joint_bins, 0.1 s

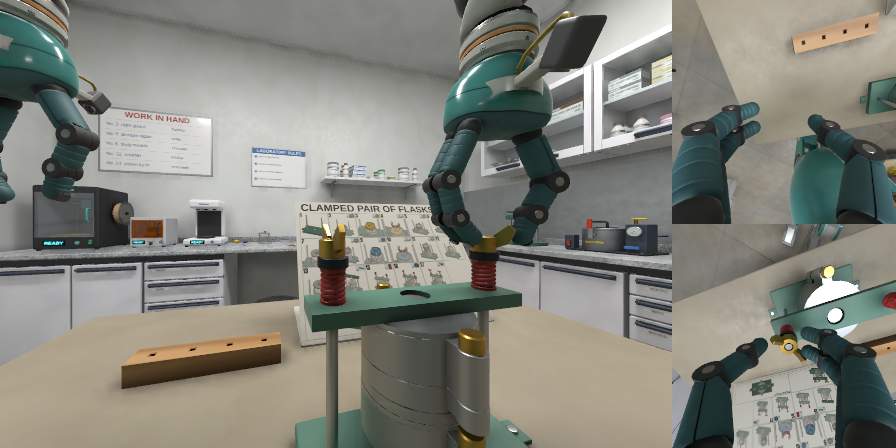R joints 132 48 -92 99 -62 81 143, 439 -30 210, 1 1 -100, -36 93 1, 37, tips 0 -27 146, 12 26 147, -12 27 147. L joints 100 122 -59 128 -58 99 -34, 281 390 251, 0 0 -100, 35 -94 0, 53, tips 0 36 145, 12 -35 146, -12 -34 146. Torso joints 449. Base. Head 21 0. Camera 190 32 214, 93 36 0, 36 -93 0

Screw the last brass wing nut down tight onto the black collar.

131 128 131 124 132 134 123 72 128 128 128 128 128 128 128 128 128 128 128 128 128 128 128 128 107 128 128 128 128 128 128 128 128 128 128 128 128 128 128 128
